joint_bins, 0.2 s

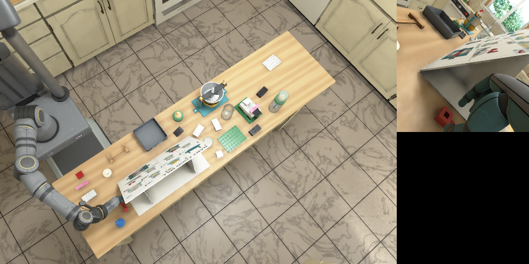R joints 29 71 62 56 -13 70 -84, 583 104 45, 0 13 -99, 0 99 13, 20, tips 13 17 105, 12 62 105, 5 37 62. Torso joints 525. Base. Camera 857 243 1500, -22 24 -95, 59 80 7

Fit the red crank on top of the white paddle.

125 133 125 130 126 121 127 42 128 132 128 129 124 128 128 128 128 128 128 128 128
